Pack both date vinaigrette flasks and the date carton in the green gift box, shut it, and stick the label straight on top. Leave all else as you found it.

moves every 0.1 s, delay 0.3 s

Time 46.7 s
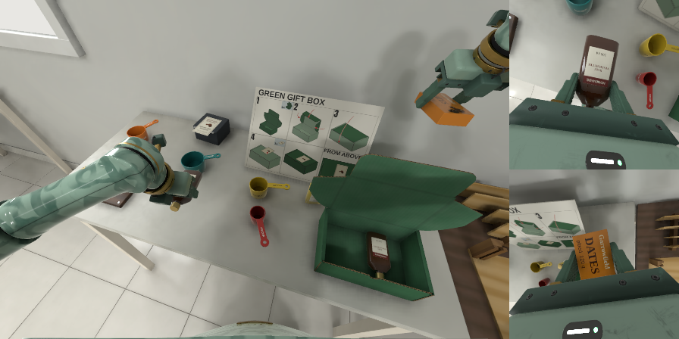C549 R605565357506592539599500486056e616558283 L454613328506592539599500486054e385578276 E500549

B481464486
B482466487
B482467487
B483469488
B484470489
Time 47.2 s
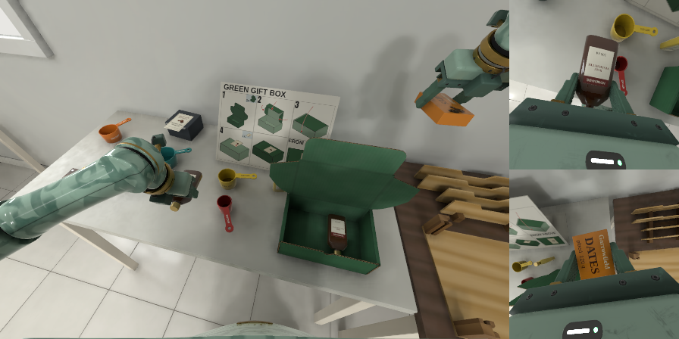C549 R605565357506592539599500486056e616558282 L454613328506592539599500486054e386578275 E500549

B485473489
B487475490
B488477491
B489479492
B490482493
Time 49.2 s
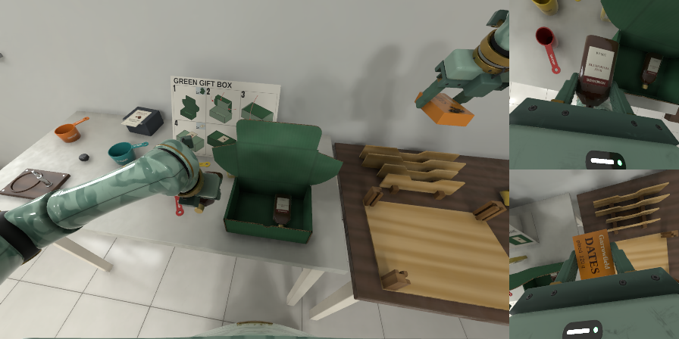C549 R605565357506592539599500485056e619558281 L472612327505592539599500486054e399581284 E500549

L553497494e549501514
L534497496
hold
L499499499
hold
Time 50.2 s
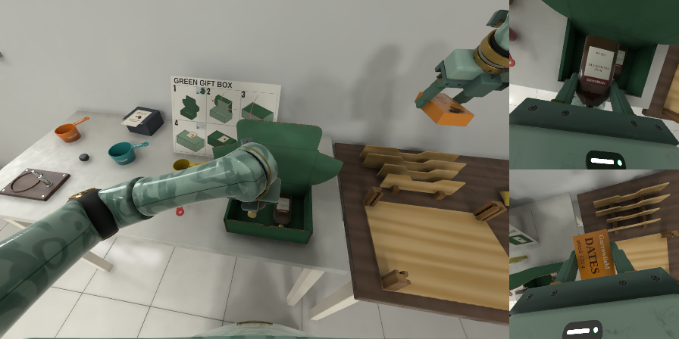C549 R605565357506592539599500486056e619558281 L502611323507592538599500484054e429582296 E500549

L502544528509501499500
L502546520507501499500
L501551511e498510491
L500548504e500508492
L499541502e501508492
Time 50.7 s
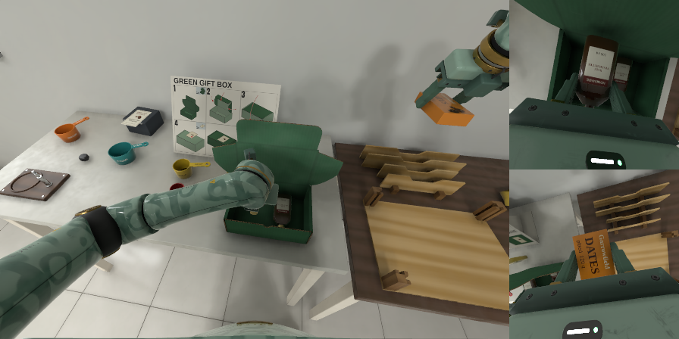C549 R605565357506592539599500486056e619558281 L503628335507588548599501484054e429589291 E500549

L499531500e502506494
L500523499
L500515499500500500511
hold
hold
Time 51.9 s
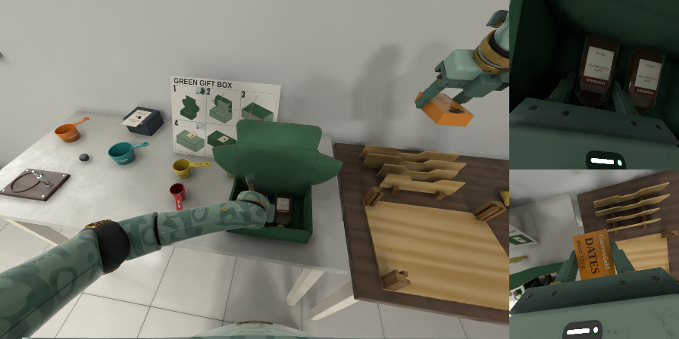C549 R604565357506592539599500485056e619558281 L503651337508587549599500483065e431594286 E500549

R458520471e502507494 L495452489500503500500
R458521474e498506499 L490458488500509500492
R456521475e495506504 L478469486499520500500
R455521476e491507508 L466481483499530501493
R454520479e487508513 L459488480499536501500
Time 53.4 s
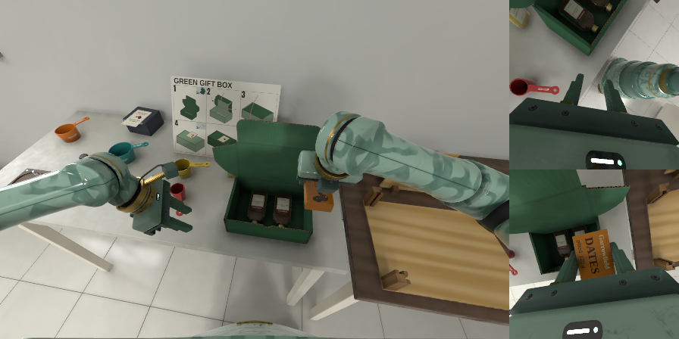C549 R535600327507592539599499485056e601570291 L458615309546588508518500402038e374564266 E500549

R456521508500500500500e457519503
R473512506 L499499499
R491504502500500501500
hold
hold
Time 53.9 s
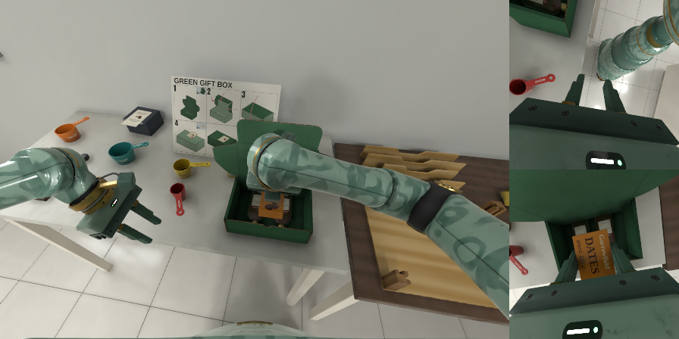C549 R511611330507592538599499484056e578578297 L443612301546588492485499401035e367554254 E500549

L500500500
hold
hold
hold
hold
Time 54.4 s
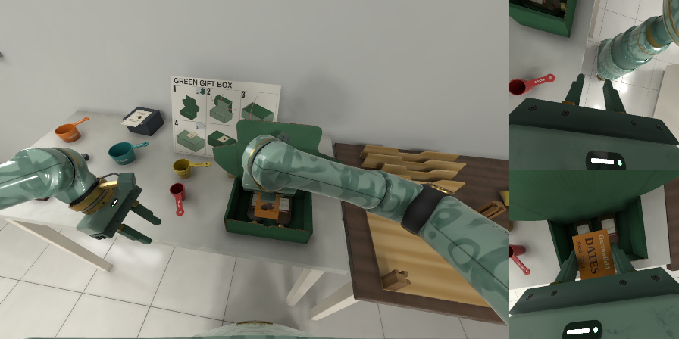C549 R511612330506592539599500485056e576580297 L443612301546588492485499401035e367554255 E500549

hold
R503514512504500499500
R507529524507500499500
R509537527508500499500
R509537525508500500500
R506540518505500500500
R503542510
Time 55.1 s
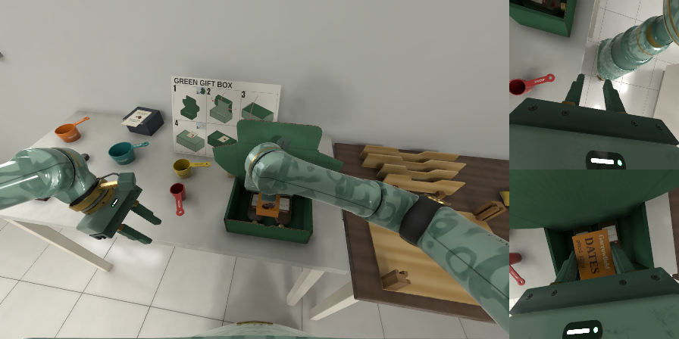C549 R513619336508590544599499484056e576584294 L443612301546588492485499401035e367554255 E500549

R502536504501499500500
R501526501e501504497
R501519500501500500500e500502498
R501515500501500500520
R500508499
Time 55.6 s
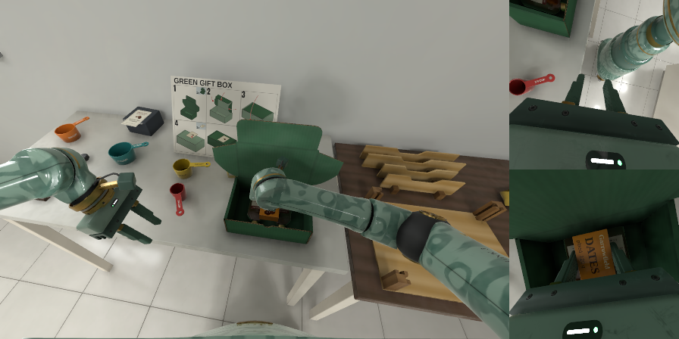C549 R515638343508587549599500484056e577590289 L443612301546588492485499401035e367554255 E500549

hold
hold
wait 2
R500484498 L508494519
R500468495 L516488539
R499458491e504492506 L521485550
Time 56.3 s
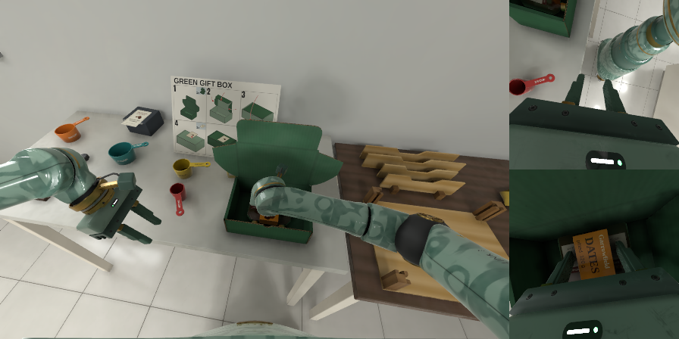C549 R515644343508586550599500484076e577591288 L443612301546588492485499401035e367554255 E500549

R501456488499498500496 L521485550
R506454486499492500500 L521485548
R513456485499485499492 L521485547
R521458487500478499500 L521485548
R527460490499472500492 L521485550
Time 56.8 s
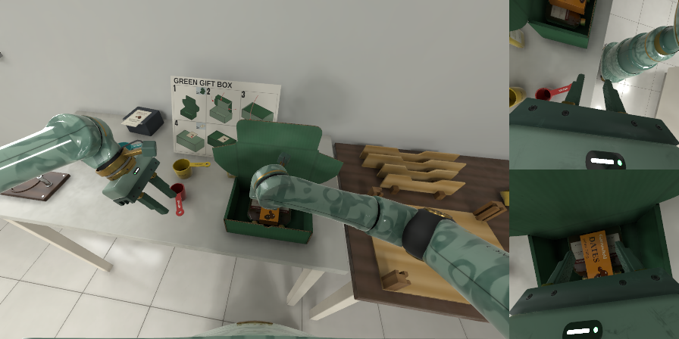C549 R515629340507587550599500486072e579588290 L451607319546588491484498401035e375559271 E500549

R531462493499468500500 L521485549
R533465496499466499492 L521485548
R536469500499464499500 L520485548501500500500
R538473505498463500492 L519487546
R540478510498463500500 L512492529
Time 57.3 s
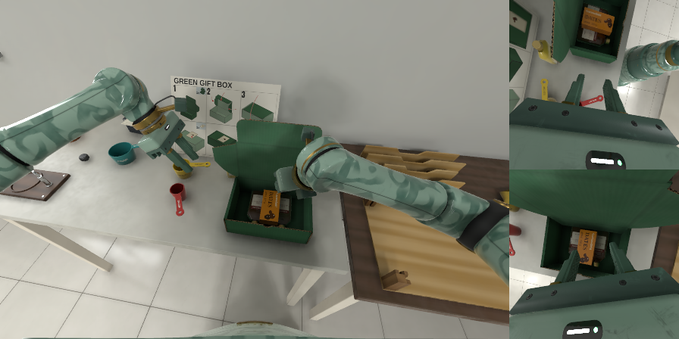C549 R526607334487587547596500527056e600578287 L461599345546588491484498401035e393558291 E500549

R542483514499464500497 L504497511
R541489518500465500500
R540494522500467500500e502496500
R540500525499469500500 L500500500
R537504525499473500500
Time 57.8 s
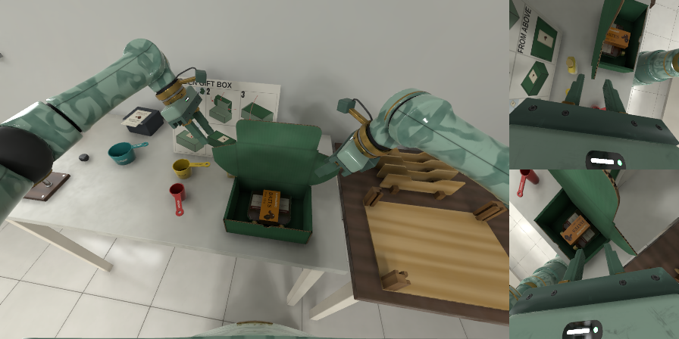C549 R545595337462588528560500580037e619565277 L469594362546588491484498401035e410554303 E500549

R523503516500483500500
hold
R500500499
R500500499
hold
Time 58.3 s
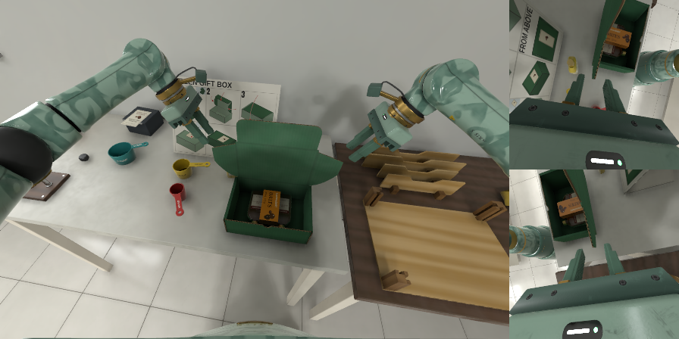C549 R564594348452588505514502599037e617563280 L469594362546589492484499401035e410554303 E500549

hold
R491512500501500499500 L506514497
R482523499502501499500 L512527494
R480528500 L514530494500499499500
R485524501501501500496 L512523497501499499500
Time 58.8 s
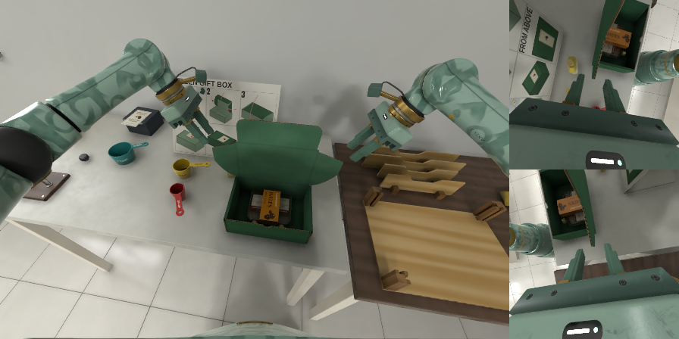C549 R565595349453588505514501599037e617563281 L469594362546588492484499401035e410554303 E500549

R489519500 L510520497
R492514499500500500496 L509517497
R496507500500500500496 L506510498
R499502500500500500496
hold
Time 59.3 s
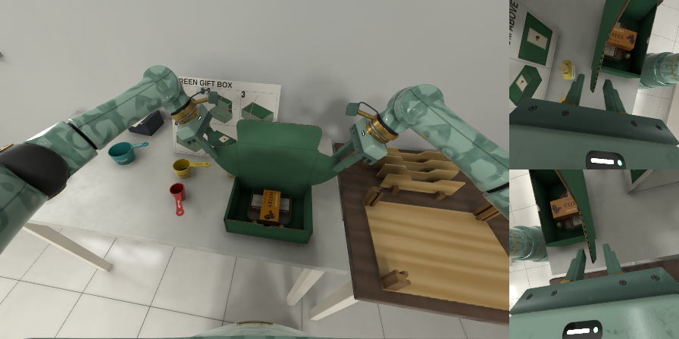C549 R557607349454588507515500599033e613570281 L475607360547588492485500401035e413561302 E500549

R500499499501500500496 L499500500500500500496
hold
R500500500500500500496
R500500500 L500499499500500500496
R500500499500500500496
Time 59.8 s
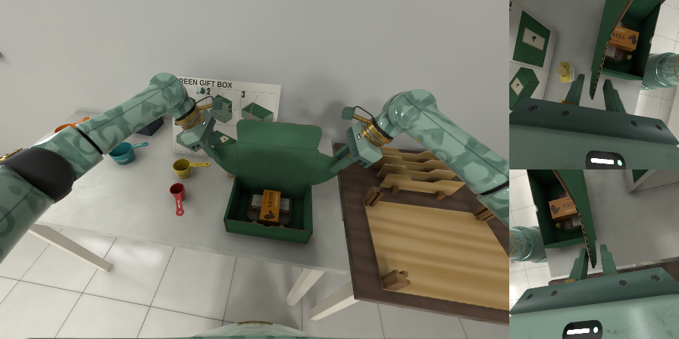C549 R556609349454588508515499599023e612571281 L476610360547588492485500401035e414563302 E500549

L500499500500500500496
R500499499500500500496
L500499500500500500496
R500499500500500500497
L500500499500500500496
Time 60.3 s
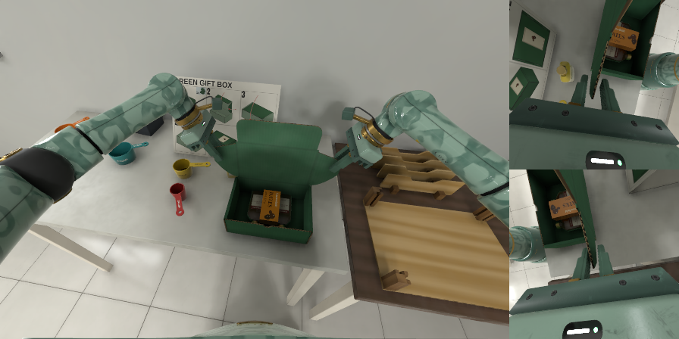C549 R556609349454588508515499599015e613572281 L476610360547588492485500401023e414563302 E500549

R500500500500500500497
L500500499500500500496
R500500500
L500499500500500500497
hold
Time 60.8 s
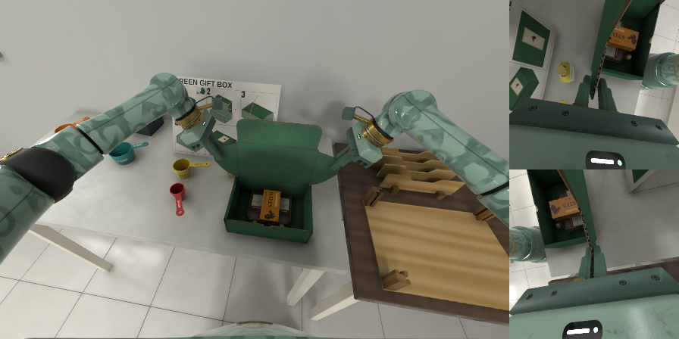C549 R556609349454588507515499599003e612571281 L477610360547588492484499401015e414563302 E500549

R500500500500500499505 L500499500500500500497
hold
hold
hold
hold
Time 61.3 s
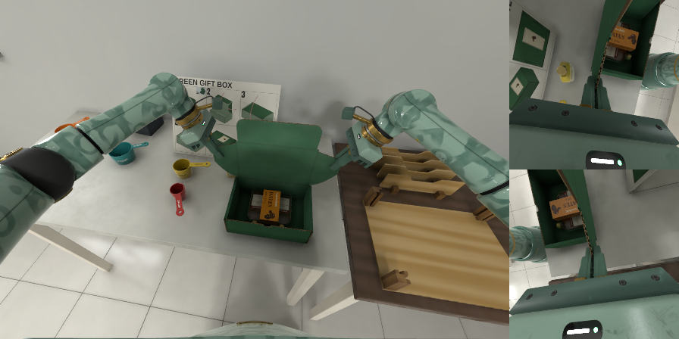C549 R556609349454588507514500599003e612571281 L477610360547588492484500401002e414563302 E500549

hold
hold
R500500499 L500499499
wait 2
R499500496501508500500 L500499496500492500500
R498500493501516500500 L500499492500484500500
R497500490501520500500 L500499489500481500500
R496500491500520500500 L501499490500481500500
R496500492500520500500 L502499492500480500500
R495500492500520500500 L503499491499480500500
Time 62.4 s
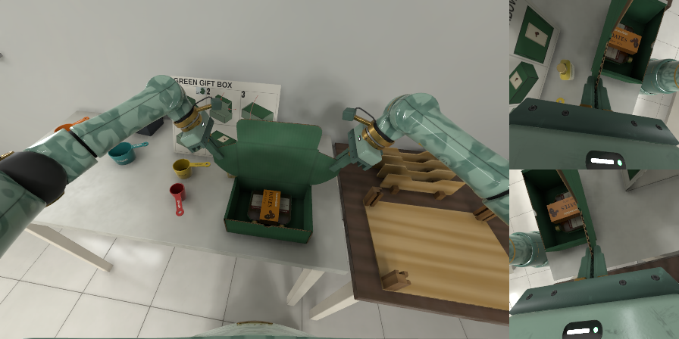C549 R555609348455588513526499597003e615572278 L476610359547588498496500400002e410564300 E500549

R494500492501520500500 L503500490499481500500
R494500492501520500500 L503500491500481500500
R494500493501519500500 L504500491500481500500
R493500494500519500500e497506499 L504500492500481500500
R493500494501519500500 L505500492500481500500
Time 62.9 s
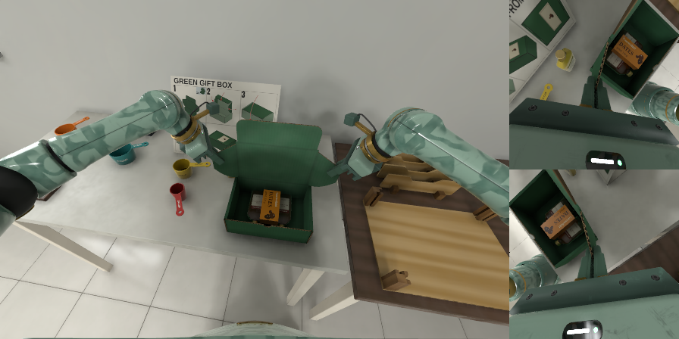C549 R553609344463588529559498581003e619572272 L477610354545588516531501405002e401565294 E500549

R492500494501519500500 L505500492500481499500
R492500494501519500500 L506500492500481499500
R492501495501519501500 L506500492500481499500
R492501496501519501500 L507500492501481500500
R491501496502519500500 L507501493501481499500
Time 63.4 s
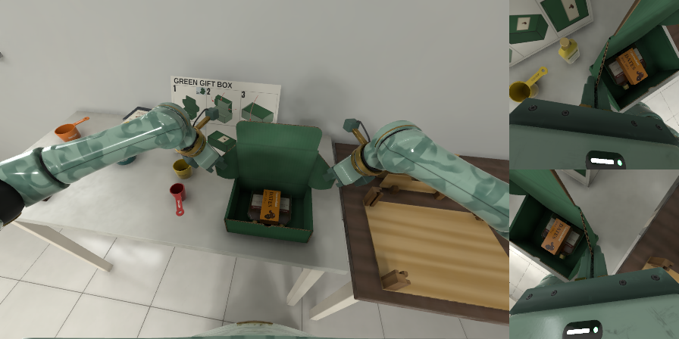C549 R550609340475587542584497554003e618574272 L479610350537587532563502422003e398565292 E500549

R491501496502519500500 L507502493502482499500
R491502496503519501500 L507502493502482498500
R491502496505519501500 L507503492503482498500
R491503495506518501500 L507504492505483498500
R491505494508517501500 L507505491507483497500
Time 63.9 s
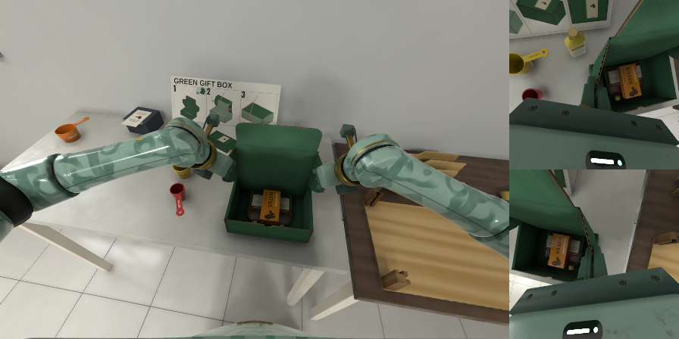C549 R546610338491586551598497521003e612579275 L482610347525585546586502450003e401567294 E500549

R491506493510516501500 L506507490509485496500
R491507492512514501500 L505508489510486495500
R492508492513512501500 L504510489511488495500e508520492
R494511491515509500500 L502512489514492495500e504520489
R496513490517505498500 L500515489516496496500e499520485
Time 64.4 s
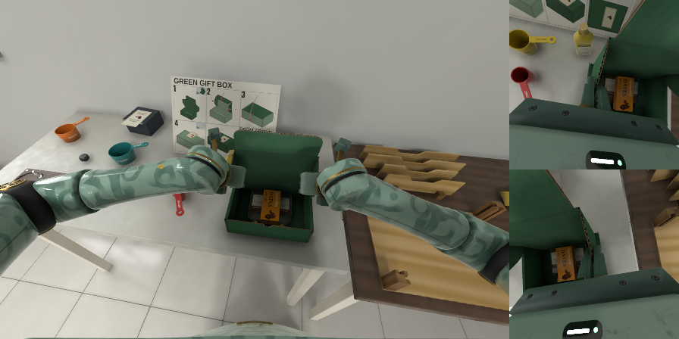C549 R542612335508578563599499487003e603587277 L485612342512577562598501480003e408575293 E500549

R497514489518503497500 L499516489517498496500e497519483
R497515489518502497500 L499517489518498496500e498517483
R498516490517501497500 L498518490518499497500
R498515492516500497500 L498517490516500498500
R499510495510500498500 L498512493510501499500
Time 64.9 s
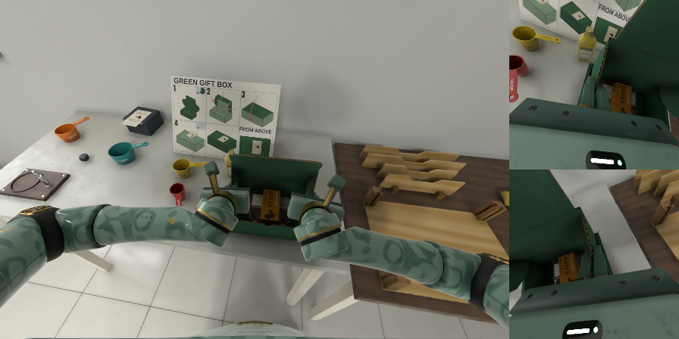C549 R539617330519555581596506474003e599595271 L486618337509555583600494493003e409585287 E500549

hold
R500500500 L500502499499500500500
L500502499
L500502499499500500521
hold
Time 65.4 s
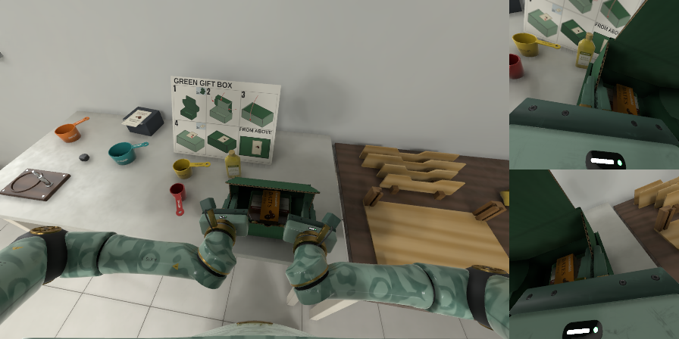C549 R538623327521534592597509475003e598598267 L486623334510534594599492492003e409591281 E500549

hold
R500500500500500499500
L499499497
L496492483500503502500
L491485471501507505506e482495494
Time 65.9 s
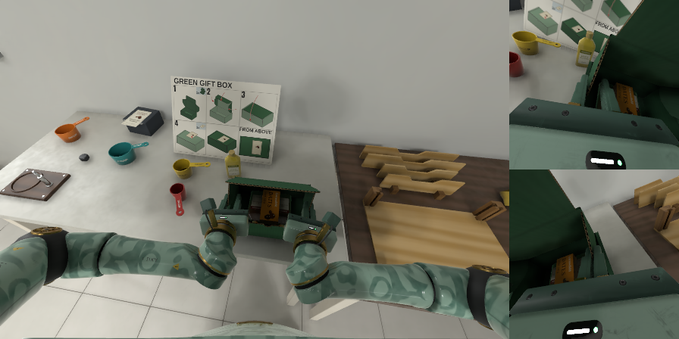C549 R538623327521534592596508475003e598598267 L486624334510535593599491493024e409591281 E500549

L483483477503515511500e469476502
L478485490504522517504e459454510
L475486497505526521500e456441509
L475486498505528522503e457437503
L478485498504528521500
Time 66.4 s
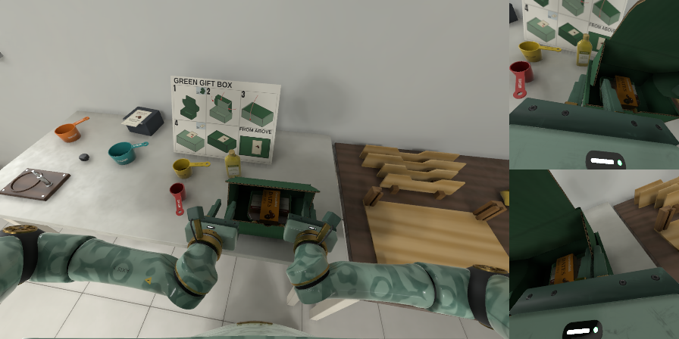C549 R538623327520534592597508476003e598598267 L481618325520534592597503477034e401587280 E500549

L483483498504528521500e465447485
L492479498504528521500e472457481
L501475498505528521500e480462485
L508471499505529521500e489459494
L513469500504529521500e498456503
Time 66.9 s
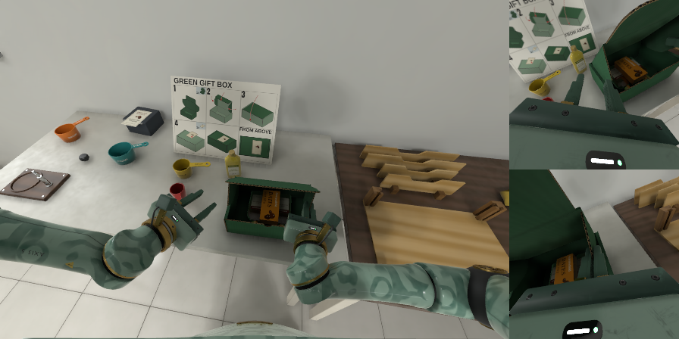C549 R538623327520534592597508476003e598598267 L471611323549540577567539437037e381557279 E500549

L515469500504528521500e506452510
Re499500500 L518469499504527519500e515447516
L526477498503521515500e525456524
L536486497502513510500e534469532
R500500500 L547494496501507505500
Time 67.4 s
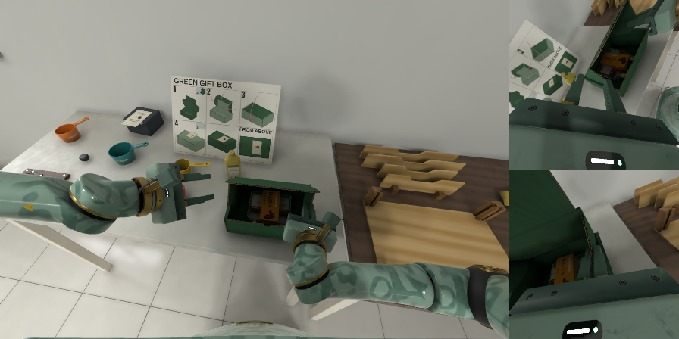C549 R538623327520534592597508476003e598598267 L476596322564557552510561421037e376536278 E500549

L553499495
L555502494500500500500
L556502493
L553502494e554505528
L549502495e551503521
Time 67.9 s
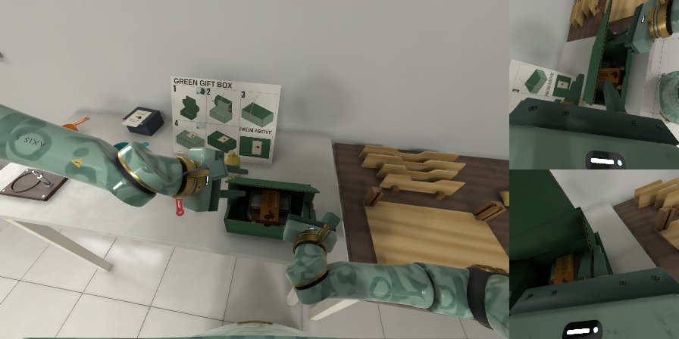C549 R538623327520534592597508476003e598598267 L498592320564564542488562423037e394523294 E500549

Re499500502 L545501496e547505515
L539501497500500499496
L524500498
L508501499500499500496
L500500500500499500496
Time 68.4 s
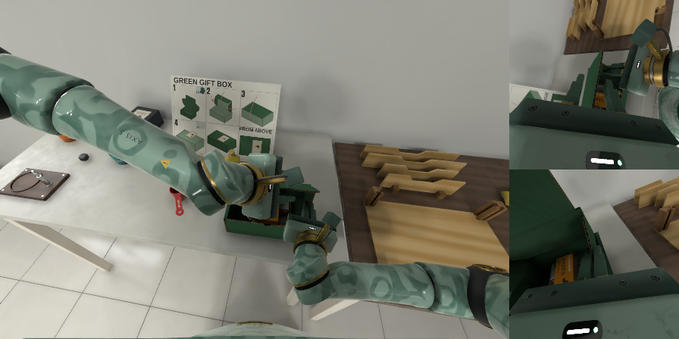C549 R538623327520534592597508475003e598598267 L524592317564564542488563423037e422526307 E500549

L499500500500500500496
L499500500500500500496
L500499500500500500496
L500499500500500500496
L500500500500500500496
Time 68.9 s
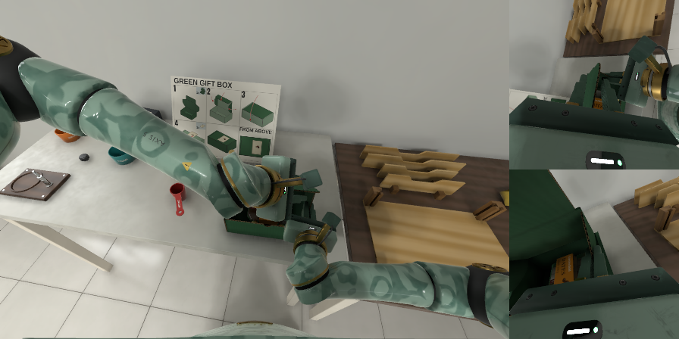C549 R538623327520534592597508476003e598597268 L528593317564564542488562423025e428527309 E500549

L499500500500500500496
L500500500500500500496
L500499500500500500496
L500500500500500499496
L500500500500500499497
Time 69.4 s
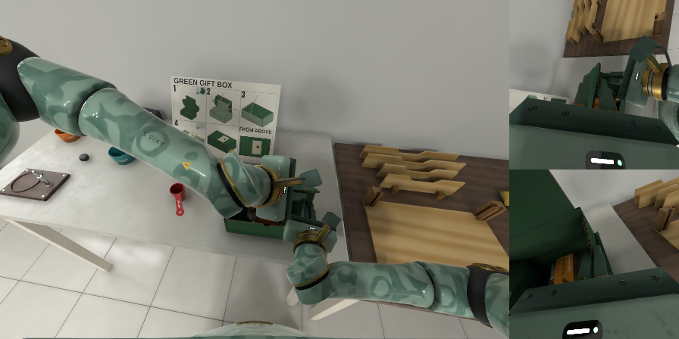C549 R538623327520534592597508476003e598597268 L528593317564564542488562423015e428527309 E500549

L500500500500500500497
hold
L500499500500500500497
hold
hold
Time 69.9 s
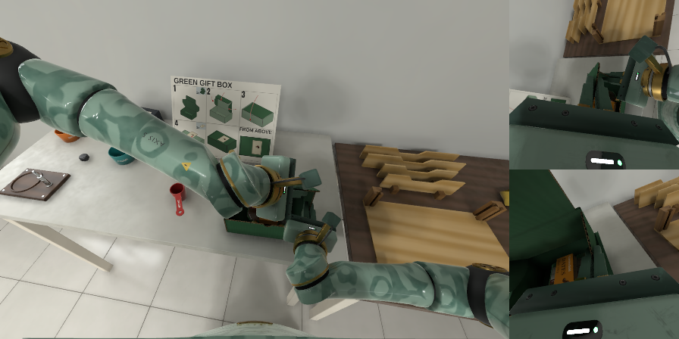C549 R538623327520534592597508475003e598597268 L528593317564564542489562423006e428528309 E500549

hold
R500500500500501500522
L500500499500500500505
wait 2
R502497491499498499500
R506492474498494498500
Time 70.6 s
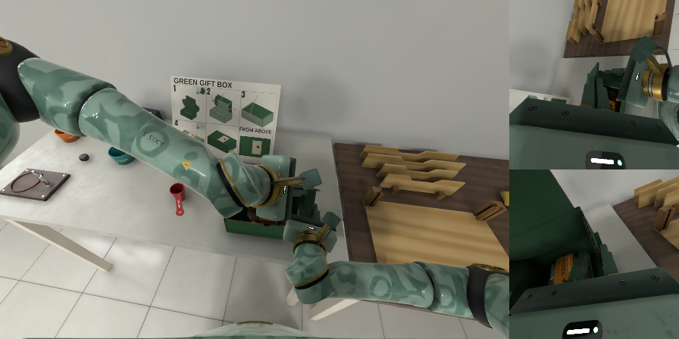C549 R538623327521534592596508475025e598598267 L528593317564564542489563423002e428528309 E500549

R516490468496487496500e537477491
R530492474493479493500e560448497
R535496491490473492496e565426500 L500500500
R529501508489471491500e554423497
R518505524488470490496 L498503500505499500500
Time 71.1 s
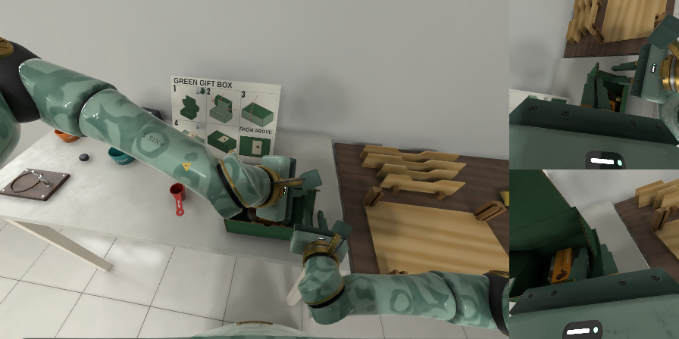C549 R541621319513537592599504484025e606594264 L528593317564564542489563423002e428528309 E500549

R509507535488470490500 L498507497514499499500
R505508541488469490496 L497510494521499498500
R504508543487468490500 L498511494523500497500
R504506541488469491496e490456533 L499511495523500497500
R504504538489472493500e477448547 L499511495522500497500e509538497
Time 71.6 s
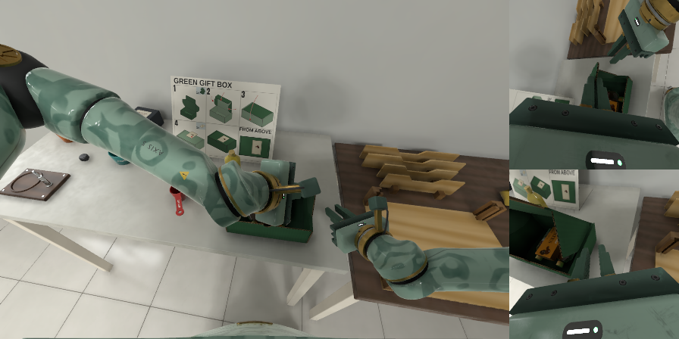C549 R553622325476555580593490535017e629560264 L528593316565559548489570429002e428532310 E500549

R505503534491477493500e465444552 L499509496519500497500e506535495
R506499523496487495500 L500505498512500498500e495533493
Le486534490
L500500500e481534487
R500500499499500500503 Le482534485
